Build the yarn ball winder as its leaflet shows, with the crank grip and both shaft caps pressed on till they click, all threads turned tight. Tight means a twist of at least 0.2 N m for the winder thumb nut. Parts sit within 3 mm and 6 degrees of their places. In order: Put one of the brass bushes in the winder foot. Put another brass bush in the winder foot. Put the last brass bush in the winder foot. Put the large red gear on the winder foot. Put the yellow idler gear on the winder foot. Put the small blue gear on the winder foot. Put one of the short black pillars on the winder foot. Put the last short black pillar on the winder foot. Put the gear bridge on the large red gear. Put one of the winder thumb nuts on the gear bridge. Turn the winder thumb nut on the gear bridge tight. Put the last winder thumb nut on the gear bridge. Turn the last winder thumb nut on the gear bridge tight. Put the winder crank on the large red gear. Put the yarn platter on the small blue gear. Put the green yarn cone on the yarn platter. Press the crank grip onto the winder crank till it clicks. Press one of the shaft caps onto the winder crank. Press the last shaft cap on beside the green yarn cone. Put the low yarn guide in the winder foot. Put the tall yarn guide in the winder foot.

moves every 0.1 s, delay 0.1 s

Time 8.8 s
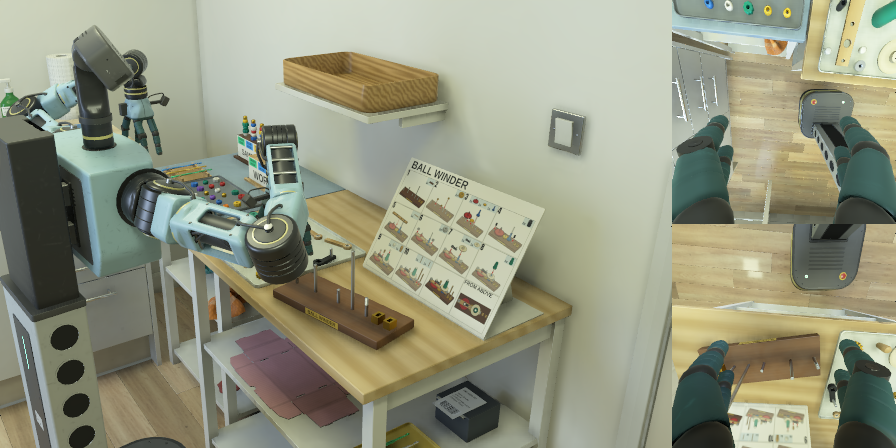C523 R475660592500600500436500577112t519434631i519566631m481566631r481434631e478630520 L370644713500600500564500423112t519566631i519434631m481434631r481566631e302623702

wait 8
R499497500500494500500t500506500i500494500m500494500r500506500
R498494501500486500500t500512500i500488500m500488500r500512500
R496492502500472500500t500512500
R494491504499460500500t500511500i500489500m500489500r500511500
R493491504499451500500t500511500i500489500m500489500r500511500
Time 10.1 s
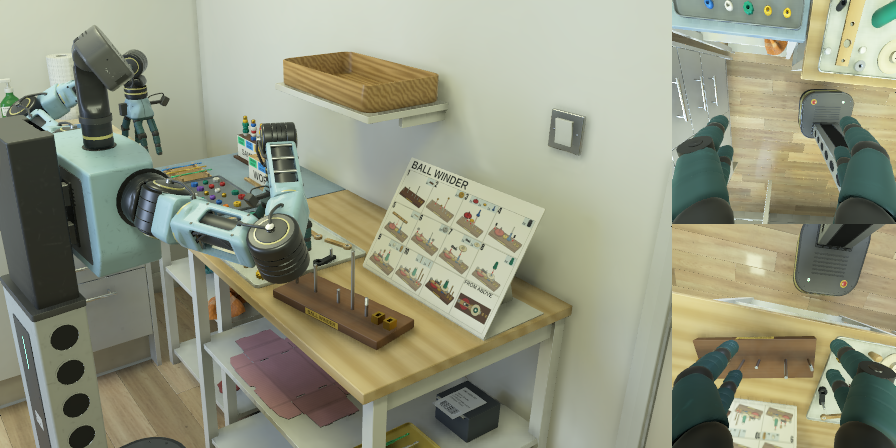C523 R474658593500600500421500561090t519448631i519554631m481554631r481446631e479630522 L370644713500600500564500423112t519566631i519434631m481434631r481566631e302623702

R492491505499445500500t500511495i500489498m500489498r500511498
R492490504500443500500t500511489i500489492m500489492r500511492
R492491504500441500500t500516482i500487486m500487486r500513486e506499509
R493491503500441500500t500514485i500485483m500485483r500515483e504495506
R494492503500441500500t500511489i500487486m500487486r500513486
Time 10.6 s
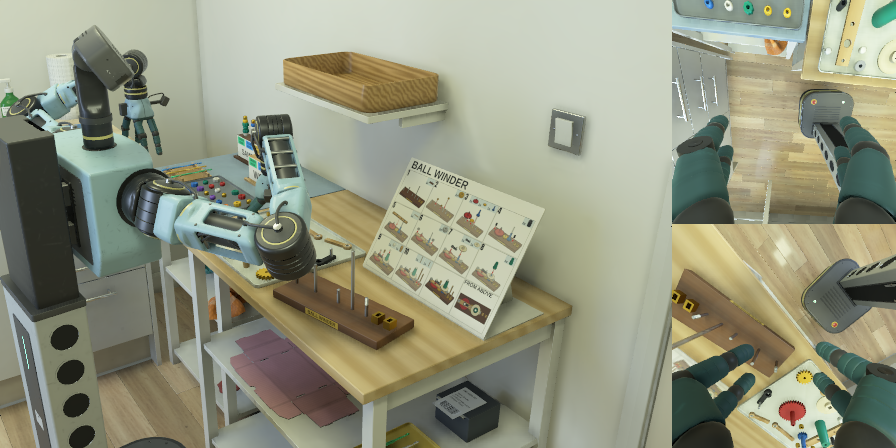C523 R471655594500600500400500500054t519467618i519537623m481537623r481463623e481631525 L370645713500600500564500423112t519566631i519434631m481434631r481566631e302623702

R495493502500441500500t500509494i500491490m500491490r500509490
R495495501500440500500t500504497i500492494m500492494r500508494e502495503
R497497501500440499500t500502499i500494497m500494497r500506497e501496502
R498498500500440499500t500502499i500498498m500498498r500502498
R500499499500441499500t500501500i500499499m500499499r500501499
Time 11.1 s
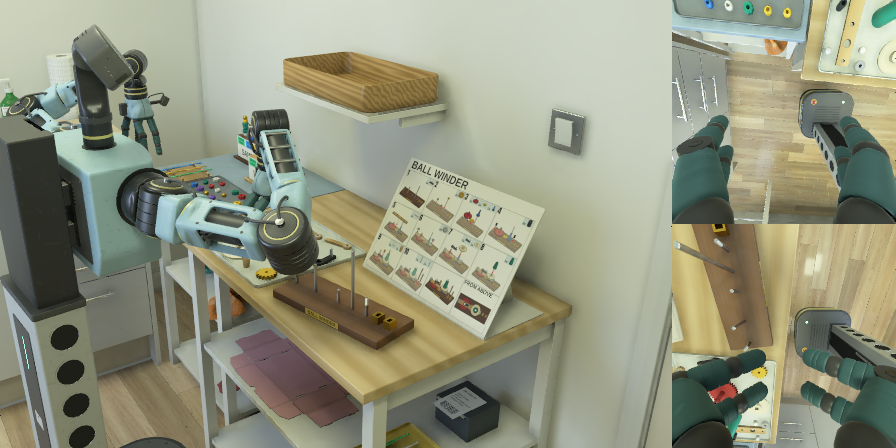C523 R470653596500600500434500424029t519477609i519523610m481523610r481477610e482629527 L370645713500600500564500423112t519566631i519434631m481434631r481566631e302623702

R501501498500441500500t500503499i500496498m500496498r500504498
R502503497499441500500t500501500i500499500m500499500r500501500
R503505496499440500500t500502499i500496499m500496499r500504499
R503506495500440500500t500500501i500500501m500500501r500500501
R504507494500440500500
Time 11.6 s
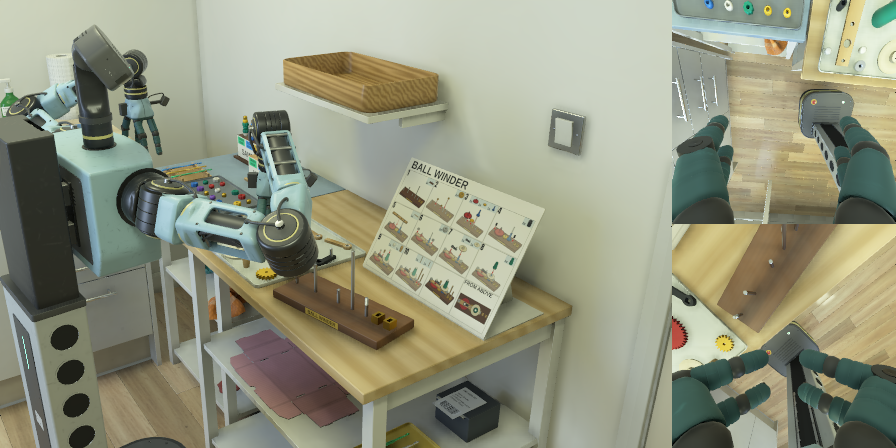C523 R470654595500600500498500400024t519480609i519520609m481520609r481480609e482630527 L370644713500600500564500423112t519566631i519434631m481434631r481566631e302623702

R505508494500441500500t500499500
R506509493500441499500
R506509494500444499500
R506508494500448500500
R505507495500455500500
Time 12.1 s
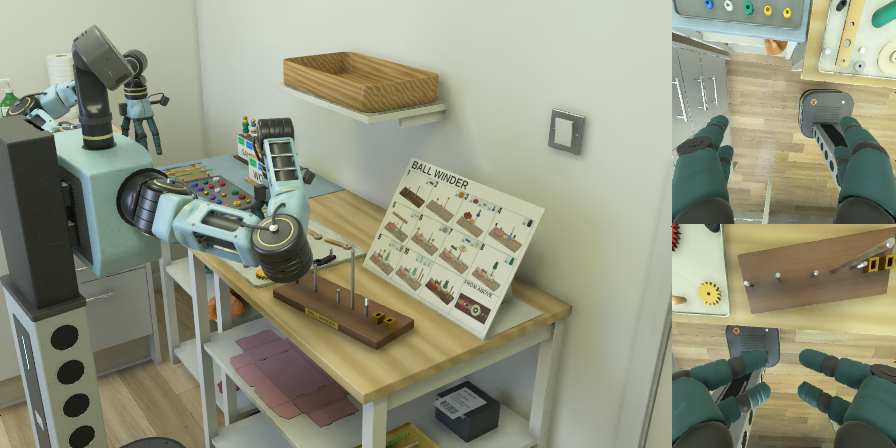C523 R473657593500600500573500431026t519479609i519521609m481521609r481479609e479631522 L370644713500600500564500423112t519566631i519434631m481434631r481566631e302623702

R505506496500462500500
R504505497500472500500
R502505498500480500500
R501504499500488500500
hold
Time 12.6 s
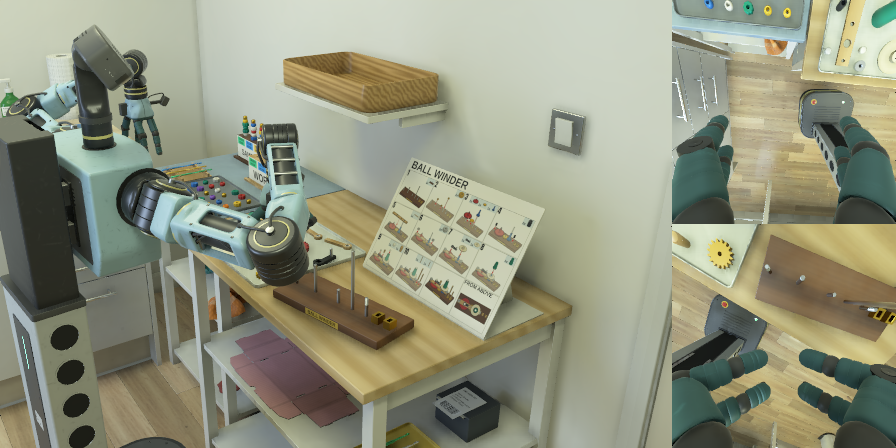C523 R474659592499600500592501462026t519479609i519521609m481521609r481479609e478631521 L370644713500600500564500423112t519566631i519434631m481434631r481566631e302623702

hold
hold
hold
hold
B502503504
B509512515
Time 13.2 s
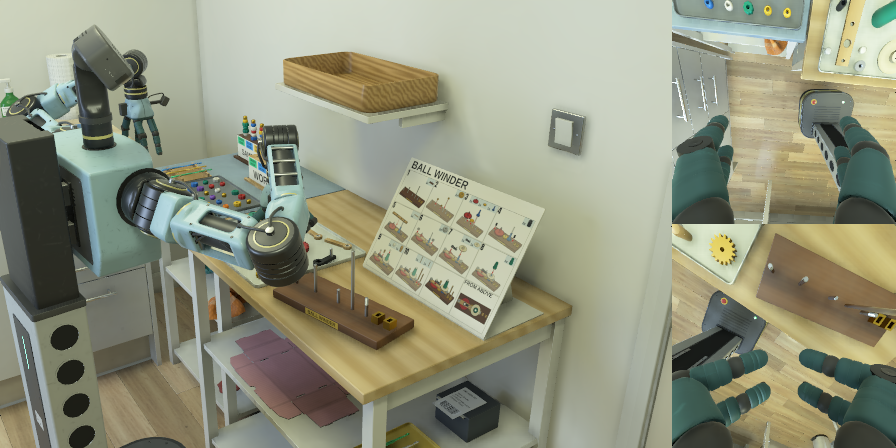C523 R475660592499600500594501465026t519479609i519521609m481521609r481479609e478631521 L370644713500600500564500423112t519566631i519434631m481434631r481566631e302623703

B519525531
B527537545
B533545555
B535548559
B533546557
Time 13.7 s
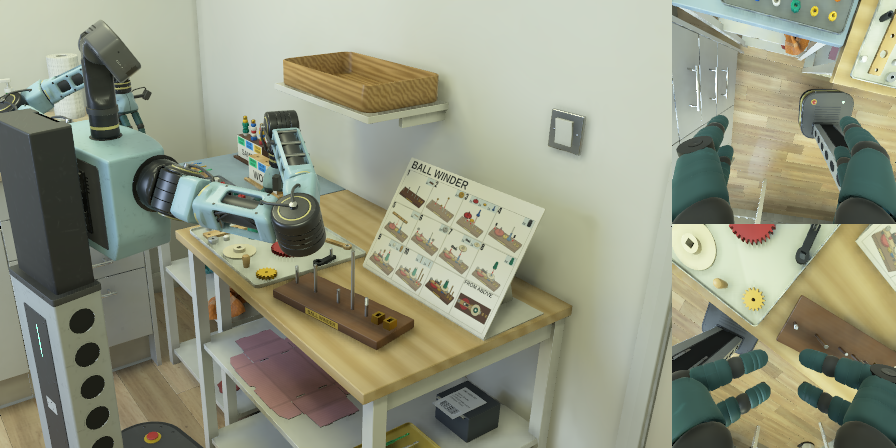C523 R472660627499600500598501478026t519479609i519521609m481521609r481479609e485631551 L352645732500600500574500432112t519566631i519434631m481434631r481566631e288623710

B528540548
B521529536
B511516520
hold
hold
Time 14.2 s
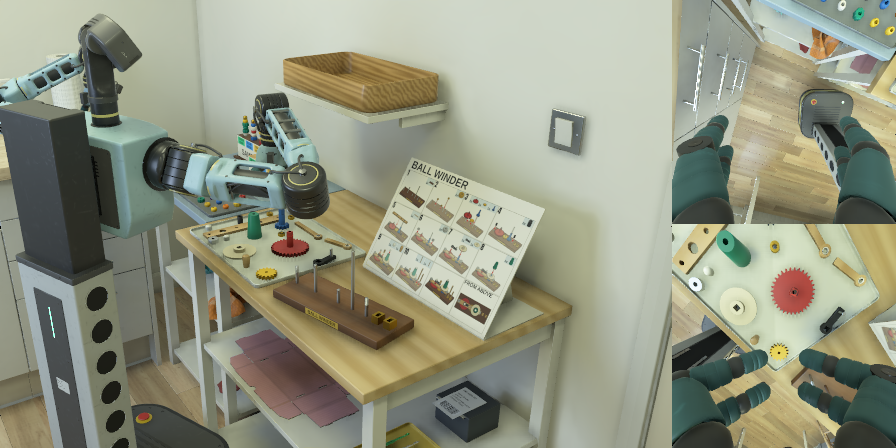C523 R465660659500600499600500491026t519479609i519521609m481521609r481479609e487631590 L331645748500600500582499443112t519566631i519434631m481434631r481566631e269623718

hold
hold
hold
hold
hold
